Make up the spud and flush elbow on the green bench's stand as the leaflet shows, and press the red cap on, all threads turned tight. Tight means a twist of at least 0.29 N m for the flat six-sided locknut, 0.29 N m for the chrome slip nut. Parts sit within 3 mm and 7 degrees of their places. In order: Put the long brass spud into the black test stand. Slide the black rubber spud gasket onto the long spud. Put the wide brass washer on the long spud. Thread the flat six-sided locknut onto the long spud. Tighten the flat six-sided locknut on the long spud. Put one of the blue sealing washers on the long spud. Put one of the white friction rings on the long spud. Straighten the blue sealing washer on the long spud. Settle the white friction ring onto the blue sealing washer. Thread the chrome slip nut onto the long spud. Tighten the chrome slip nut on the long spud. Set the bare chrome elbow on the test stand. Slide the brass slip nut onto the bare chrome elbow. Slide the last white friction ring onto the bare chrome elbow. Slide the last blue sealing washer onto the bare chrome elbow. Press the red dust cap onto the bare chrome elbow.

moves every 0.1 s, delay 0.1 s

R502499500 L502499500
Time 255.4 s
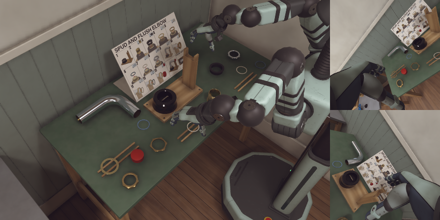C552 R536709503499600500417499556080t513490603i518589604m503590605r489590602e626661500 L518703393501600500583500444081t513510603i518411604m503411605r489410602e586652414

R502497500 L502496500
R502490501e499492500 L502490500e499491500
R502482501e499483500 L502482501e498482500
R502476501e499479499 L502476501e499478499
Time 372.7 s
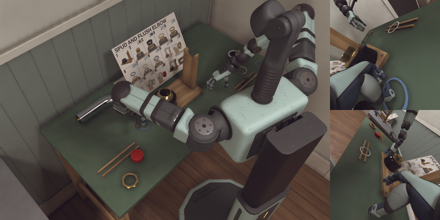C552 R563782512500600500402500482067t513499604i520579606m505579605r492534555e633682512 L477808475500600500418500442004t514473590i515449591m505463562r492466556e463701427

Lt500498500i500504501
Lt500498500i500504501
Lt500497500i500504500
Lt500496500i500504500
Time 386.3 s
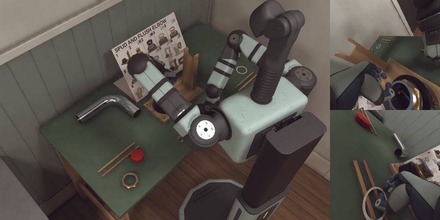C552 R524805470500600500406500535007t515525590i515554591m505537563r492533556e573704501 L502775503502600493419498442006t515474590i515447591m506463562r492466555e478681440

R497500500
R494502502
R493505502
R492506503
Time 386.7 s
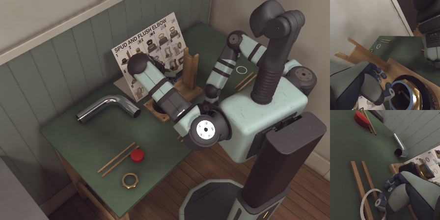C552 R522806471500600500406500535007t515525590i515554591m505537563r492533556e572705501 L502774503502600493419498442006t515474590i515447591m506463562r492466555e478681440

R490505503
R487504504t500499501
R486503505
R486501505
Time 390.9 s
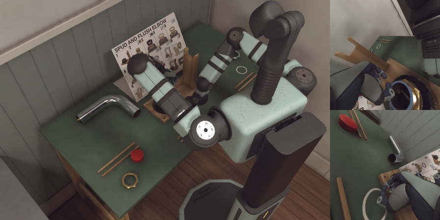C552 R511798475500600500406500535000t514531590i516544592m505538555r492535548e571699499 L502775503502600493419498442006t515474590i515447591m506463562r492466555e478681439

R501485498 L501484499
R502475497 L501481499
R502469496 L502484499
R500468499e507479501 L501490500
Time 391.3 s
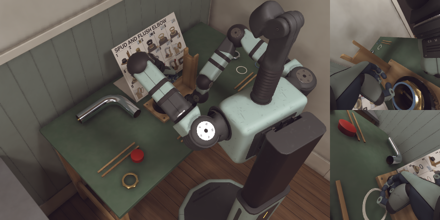C552 R511792474500600500406500535000t514531590i516544592m505538555r492535548e571694499 L502770503502600493419498442006t515474590i515447591m506463562r492466555e479677438

R499471503e509483503 L501496500
R500478504
R502485502
R501492500
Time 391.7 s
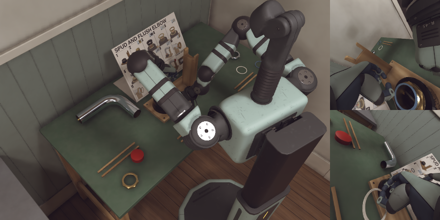C552 R511780475500600500406500535000t514531590i516544592m505538555r492535548e575686499 L502767503502600493419498442006t515474590i515447591m506463562r492466555e479676437

R501496499
hold
hold
R501500500
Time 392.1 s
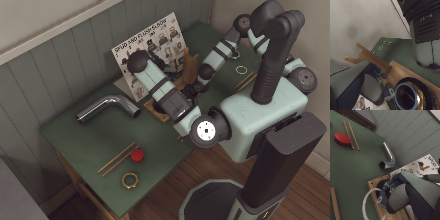C552 R511777475500600500406500535000t514531590i516544592m505538555r492535548e575684499 L502767503502600493419498442006t515474590i515447591m506463562r492466555e479676437

hold
L502500500
hold
L502499500
hold
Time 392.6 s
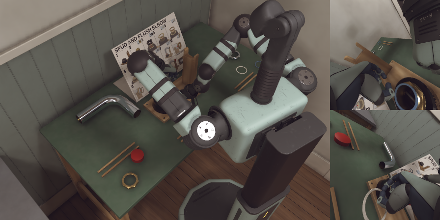C552 R511778475500600500406500535000t514531590i516544592m505538555r492535548e575684499 L502767504502600493419498442006t515474590i515447591m506463562r492466555e479676438

hold
hold
B501504504
B504514516
B508528531
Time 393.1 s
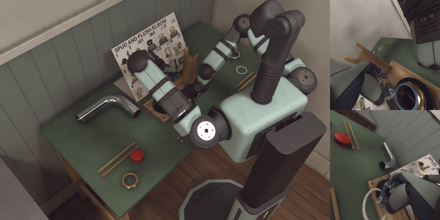C552 R511778475500600500406500535000t514531590i516544592m505538555r492535548e574684499 L502767503502600493419497442006t515474590i515447591m506463562r492466555e478676437

L495500497500500500500 B510540545
L493501495 B512548554
B513552557
B512549553
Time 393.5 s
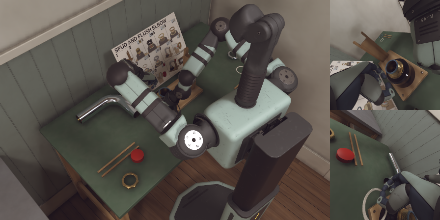C552 R481778458500600500402500520000t514531590i516544592m505538555r492535548e537684489 L469767485502600493428497430006t515474590i515447591m506463562r492466555e453676412

B510540544
B507527532
L506498503 B503512515
hold
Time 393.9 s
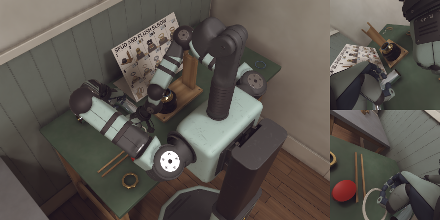C552 R460778440500600500400500509000t514531590i516544592m505538555r492535548e516684481 L444767465504600494437498422006t515474590i515447591m506463562r492466555e440675396

hold
hold
hold
hold
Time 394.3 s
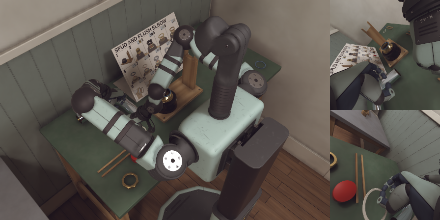C552 R462777442499600500400500509000t514531590i516544592m505538555r492535548e517684481 L446767467503600493437496423006t515474590i515447591m506463562r492466555e440675396

hold
hold
hold
R506497509500499500500
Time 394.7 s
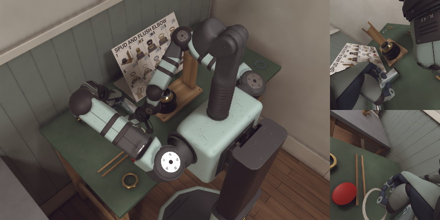C552 R461778441500600500400500509000t514531590i516544592m505538555r492535548e516684481 L445767466503600494437497422006t515474590i515447591m506463562r492466555e440676396

R510494518500497500500
R516490529499496501500
R522488540499495501500t501503499i501496497
R525487545500494500500
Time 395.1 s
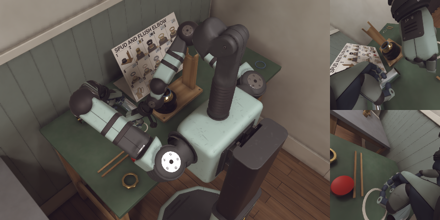C552 R465775450499600500400499504000t514531590i516544592m505538555r492535548e528681492 L445767466503600494437497422006t515474590i515447591m506463562r492466555e440676396

R526488547500493500500e553497534
R526490547500494500500e554501530
R525493548501495500500e553503524
R524498547501494500500t500504498i499498500
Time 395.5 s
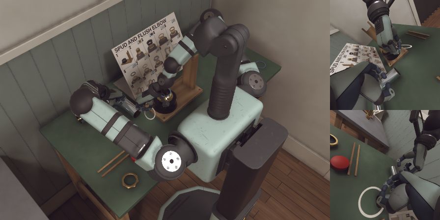C552 R477770471499600500400499495000t515531591i517542590m505538555r492535548e551680505 L445767466503600493437497423006t515474590i515447591m506463562r492466555e440676396

R523503548500494500500
R521507546500494500500t501505497
R519510541500494500500
R514509531500496500500
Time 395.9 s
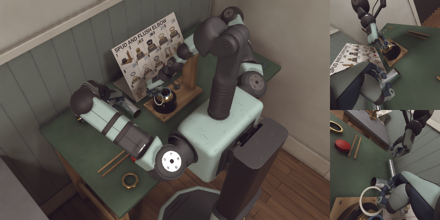C552 R486772492499600500401499486000t515531591i516542590m505538555r492535548e568684509 L445767466503600493437497423006t515474590i515447591m506463562r492466555e440676396

R509506520500497500500t500504498i501497499
R505503509
hold
hold
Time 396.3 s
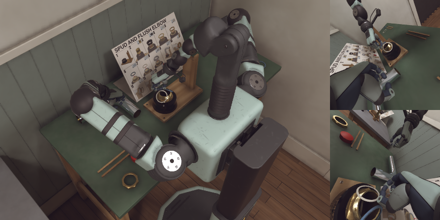C552 R490775500499600499402499482000t515533590i517541591m505538555r492535548e571685510 L445767466503600493437497423006t515474590i515447591m506463562r492466555e440676396

Rt500504499
Rt500504498
Rt500503499i499499500
Rm500499501r500500501
Rm500499502r500499502
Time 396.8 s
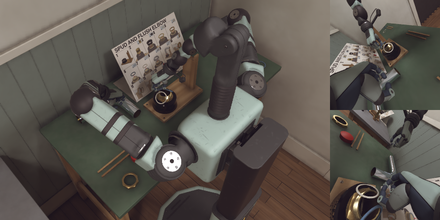C552 R490775500499600500402499482000t515533590i517542591m505538555r492535548e571685510 L445767466503600493437497423006t515474590i515447591m506463562r492466555e440676396

Ri500498499
Rt500502499
R500499498m500500501
hold
Ri500499499
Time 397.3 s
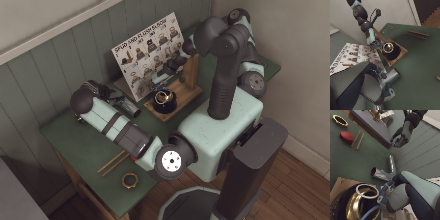C552 R490775500499600500402499482000t515533591i516542591m505537556r492534550e571685510 L445767466503600493437497423006t515474590i515447591m506463562r492466555e440676396

R500499499
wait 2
R498500500500500495500
R497501501501500490500
R495502501501500487500
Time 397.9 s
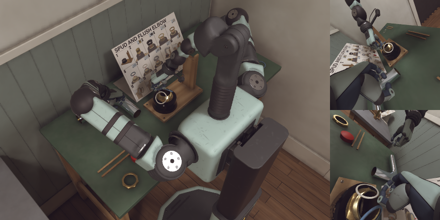C552 R489775500507600500402506482000t515533591i516542591m505537557r492534550e566683509 L445767466503600493437497423006t515474590i515447591m506463562r492466555e440676396

R495503502500500485500
R495504502500500484500
R496503502501500485500
R497502501501500487500
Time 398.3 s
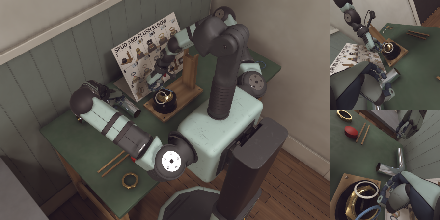C552 R488776501526596500405526482000t515533591i516542591m505537557r492534550e556681506 L445767466503600493437497423006t515474590i515447591m506463562r492466555e440676396

R498502500501500489500
R499501500
hold
R501499500500500500500
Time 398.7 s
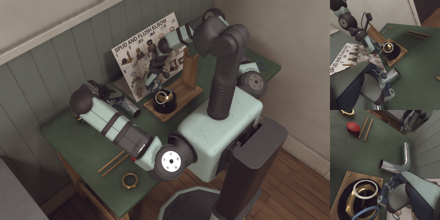C552 R487777501538592500409538483000t515533591i516542591m505537557r492534550e546680502 L445767466503600493437497423006t515474590i515447591m506463562r492466555e440676396

hold
hold
hold
R500502500499500499500
R500504501497500498500
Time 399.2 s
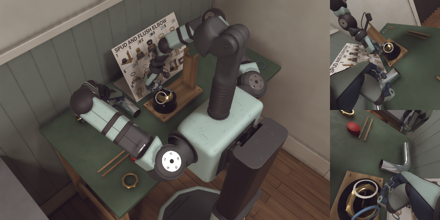C552 R487777502538592500409538483000t515533591i516542591m505537557r492534550e545680502 L445767466503600493437497423006t515474590i515447591m506463562r492466555e440676396

R501504501
R501503500
hold
R501500499
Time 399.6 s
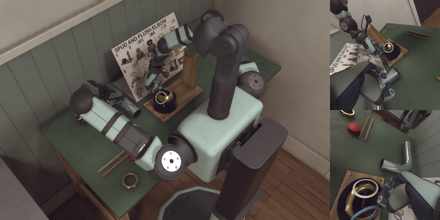C552 R487779502540592498410539482000t515533591i516542591m505537557r492534550e544682502 L445767466503600493437497422006t515474590i515447591m506463562r492466555e440676396

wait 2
Rm500500501r500500501
Rt500498499i500504500m500500502r500500503
Rt500494500i499509501m500501503r500499504
Rt500493501i499510501m500501503r500499504
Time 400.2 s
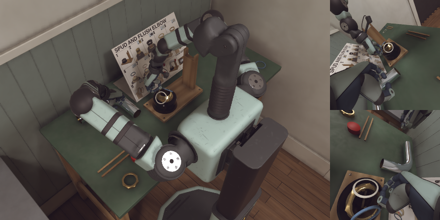C552 R487779502540592498410539482000t515531590i516546591m505537559r492534553e544682503 L445767466503600493437497423006t515474590i515447591m506463562r492466555e440676396

Rt500495500m500500502
Rm500500502
Rm500499502
hold
R500496499m500500501
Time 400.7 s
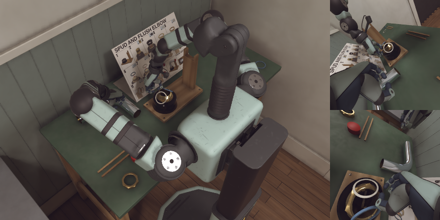C552 R487779502540592498410539482006t515526590i515553592m505536562r492533555e544682503 L445767466503600493437497423006t515474590i515447591m506463562r492466555e440676396

R500491499
R501486499e503497500
R501484499
R501487499
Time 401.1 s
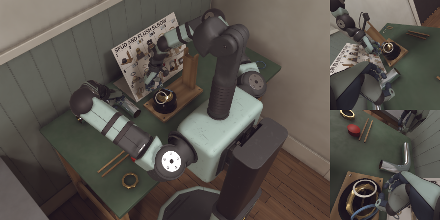C552 R487774502540592498410539482006t514526590i515553592m505537562r492533555e546680502 L445767466503600493437497423006t515474590i515447591m506463562r492466555e440676396

hold
hold
hold
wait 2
R501491499 L509500503504499498500t499501500i499499500
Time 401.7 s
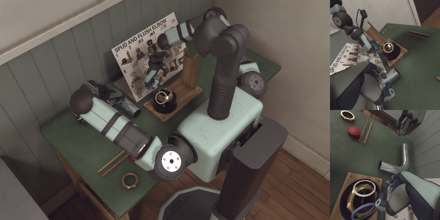C552 R487773502540592498410539482006t514526590i515553592m505537562r492533555e546679502 L445767466503600493437497423006t515474590i515447591m506463562r492466555e440676396

R501482500 L519502509508499495500
R500471500 L530504515512498492500t500501500
R500463499 L539505521516497489500
R500456499 L545505524519497488500
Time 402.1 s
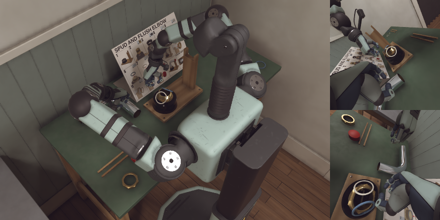C552 R487766502540592498410539482006t514526590i515553592m505537562r492533555e548674501 L453768471510599504438510422007t514474590i515446592m506463562r492466555e438679395

R501454500 L546505524520497488500
R501456500 L547506525521497487500
R501461500 L547507526520497487500
R500471500 L546507525519497488500
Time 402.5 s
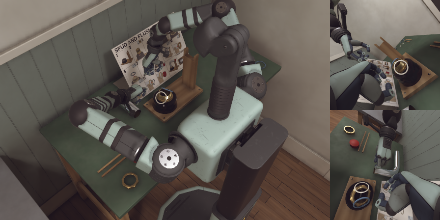C552 R487745502540592498410538482006t514526590i515553592m505537562r492533555e553663495 L475771484529589536448546428007t515475590i515446592m506463562r492466555e435698400

R500481499 L542506523518497489500
R501490499 L532504517514498491500e510543512
L522502510510499494500e508530507
L511501504e504517502
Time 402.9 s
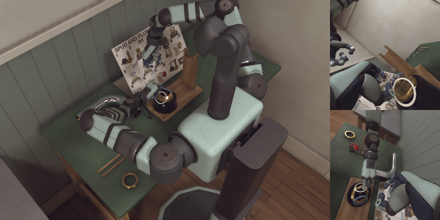C552 R487737502540592498410539482006t514526590i515553592m505537562r492533555e553660494 L491773494539573556459568439007t515475590i515446592m506463562r492466555e439715405

L504500501502499499500e502507501
L500499499
L501500498500500500500
hold
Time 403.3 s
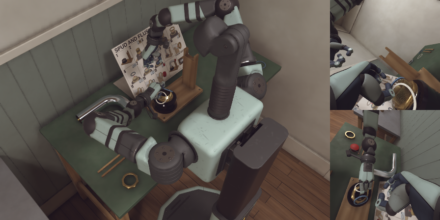C552 R487737502540592498410539482006t514526590i515553592m505537562r492533555e553660494 L493773495539571558460570441007t515475590i515446592m506463562r492466555e440716405

hold
L500499499
hold
hold
hold
L500499498
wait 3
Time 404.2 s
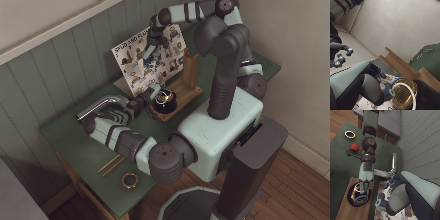C552 R487738502540592498410539482006t514526590i515553592m505537562r492533555e553660494 L493773495539571558460570441007t515475590i515446592m506463562r492466555e439716405

L501502501495500503500
L502504503490500507500
L503505504487499510500
L503506504486499510500
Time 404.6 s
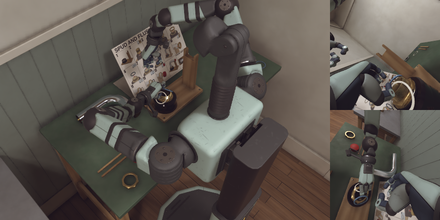C552 R487738502540592498410539482006t514526590i515553592m505537562r492533555e553660494 L493775496533581549455559433007t515475590i515446592m506463562r492466555e441709409

L503506503489499508500
L503506503493499505500
L502507503
L502506502
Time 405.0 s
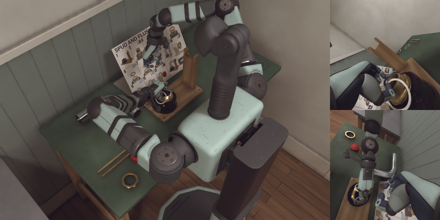C552 R487738502540592498410539482006t514526590i515553592m505537562r492533555e553660494 L494778497526588539452547426007t515475590i515446592m506463562r492466555e444704412

L502504500
hold
hold
Lt500501501
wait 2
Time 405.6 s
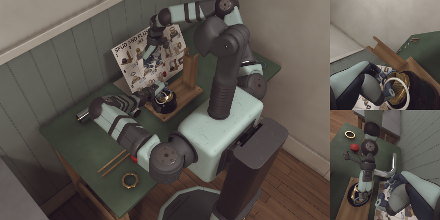C552 R487738502540592498410539482006t514526590i515553592m505537562r492533555e553660494 L494779498526588539452547426007t515474590i515446592m506463562r492466555e445705413

L501500500
L501500501t500502501
hold
L501500500
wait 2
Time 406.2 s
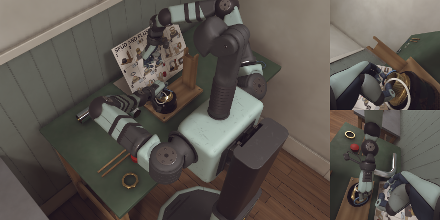C552 R487738502540592498410539482006t514526590i515553592m505537562r492533555e553660494 L495779498525588539452547426008t515475590i515446592m506463562r492466555e445705413

Lt500497500i501503500
Lt500495500i501505500
hold
Li500505500
Li500505500
Lt500498500i500505500
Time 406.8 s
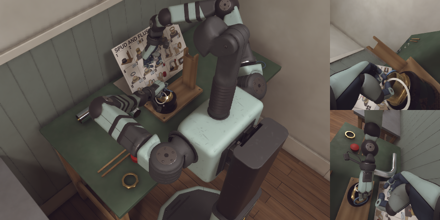C552 R487738502540592498410539482006t514526590i515553592m505537562r492533555e553660494 L495779498525588539452547426000t515471590i515452592m506463562r492466555e445706414

Lt500497500i501505500
Lt500496500
Lt500498500i500501500
Lt500499499i500502498
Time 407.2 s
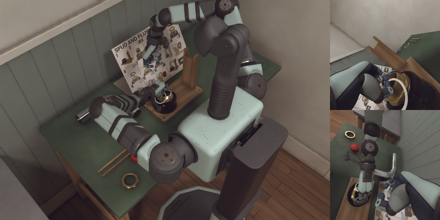C552 R487738502540592498410539482006t514526590i515553592m505537562r492533555e553660494 L495779499526588539452547426000t515468591i516456593m506463562r492466555e445706414

Lt501497498i501504497m500500497r500500497
hold
Lt500496498i501505497
L500497498m500500497r500500498
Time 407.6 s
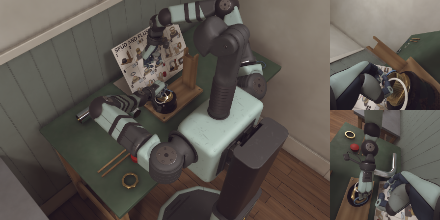C552 R487738502540592498410539482006t514526590i515553592m505537562r492533555e553660494 L495779499526588539452547426000t515468590i516457592m506463560r492466553e445706414

L499494498r500500498
L498491497m500500497r500500498
L498489496
L496486494m500500498r500499498
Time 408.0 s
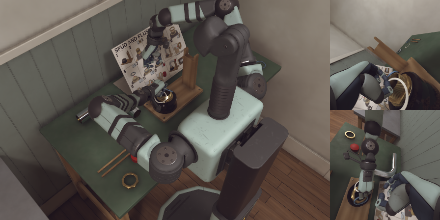C552 R487738502540592498410539482006t514526590i515553592m505537562r492533555e553660494 L494777498526588539452547426000t515468590i516457592m506463557r492466551e445704413

L494482492
L493481491
L493482491
L495488493e494493491
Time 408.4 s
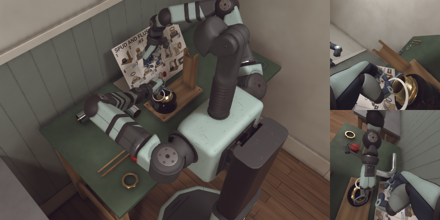C552 R487738502540592498410539482006t514526590i515553592m505537562r492533555e553660494 L491770495526588540452547426000t515468590i516457592m506463555r492465549e442696409

L498494497
hold
hold
hold
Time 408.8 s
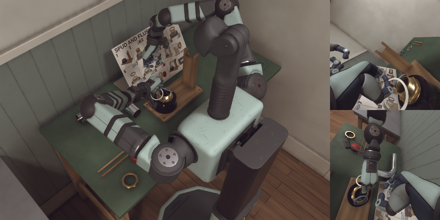C552 R487737502540592498410539482006t514526590i515553592m505537562r492533555e553660494 L490767494526588540452547426000t515468590i516457592m506463555r492465549e441696407

hold
R502503499500507500500t500499501i500501500e500506505 L493499493498500501500t500494497i501506496
R503508500501516499500 L485498487495499503500t501489494i502511493
R506513500501526498500t500499500 L475497481492497505500t502484490i503516488
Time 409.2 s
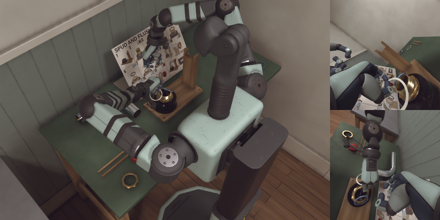C552 R487739503540591493408539492007t514525591i515554592m505537562r492533555e554661495 L487767492524590537451544424000t515468590i516457592m506463555r492465549e440693405

R507516500501533498500 L467498475490496506500t503483489i504516488m500499499r500499499
R508518501501536498500 L462497471488496507500i504516487m500499498
R508518501501536498500 L460497470487496507500r500499498
R509518501501537498500 L460497471487496507500e497479480
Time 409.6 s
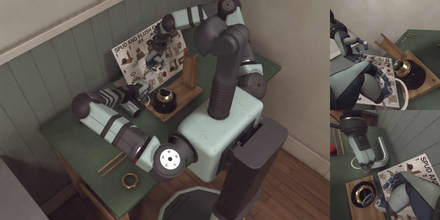C552 R490746503536591477415542533008t514525590i515554592m505537562r492533555e557664498 L473766481514596524453528417000t515468591i516457592m506462554r492464548e438684399

R509518501501537498500 L461497471487496507500
R509518500501536498500e497511506 L463497472488496507500
R509518500501536498500e495512506 L466497475490496506500
R510519500501537498500 L474497481492497505500
